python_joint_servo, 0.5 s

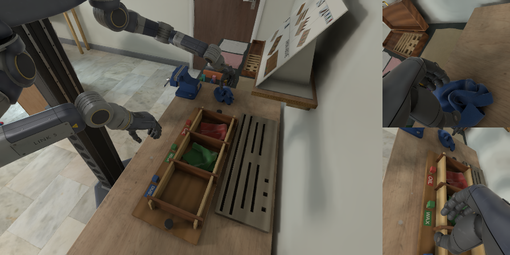R joints 62 80 -100 123 79 -50 -5, 356 -97 213, 0 0 -100, 40 92 0, 30, tips 15 24 124, 21 69 125, 4 70 125, -13 70 122, -28 72 109. L joints 68 61 -91 78 26 -71 75, 531 466 105, 0 0 -100, -58 -82 0, 52, tips 15 -14 124, 21 -81 125, 4 -82 125, -13 -82 122, -27 -84 109. Torso joints 740. Base. Camera 653 -437 720, -23 64 -74, 94 35 1
right.servo_j([1.088, 1.397, -1.753, 2.154, 1.378, -0.874, -0.089])
right.gripper.move(0.030)
right.move_thumb(0.015, 0.024, 0.124)
right.move_index(0.021, 0.069, 0.125)
right.move_middle(0.004, 0.070, 0.125)
right.move_ring(-0.013, 0.070, 0.122)
right.move_little(-0.028, 0.072, 0.109)
left.servo_j([1.182, 1.073, -1.586, 1.361, 0.459, -1.240, 1.312])
left.gripper.move(0.052)
left.move_thumb(0.015, -0.014, 0.124)
left.move_index(0.021, -0.081, 0.125)
left.move_middle(0.004, -0.082, 0.125)
left.move_ring(-0.013, -0.082, 0.122)
left.move_little(-0.027, -0.084, 0.109)
torso.move(0.740)
base.move(0.000, 0.000, 0.000)

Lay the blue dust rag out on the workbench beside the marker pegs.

right.gripper.move(0.031)
right.move_index(0.021, 0.070, 0.125)
right.move_middle(0.004, 0.069, 0.125)
left.servo_j([1.109, 0.973, -1.620, 1.255, 0.348, -1.222, 1.466])
left.move_thumb(0.015, -0.013, 0.124)
left.move_index(0.021, -0.080, 0.125)
left.move_middle(0.004, -0.081, 0.125)
left.move_little(-0.027, -0.083, 0.109)
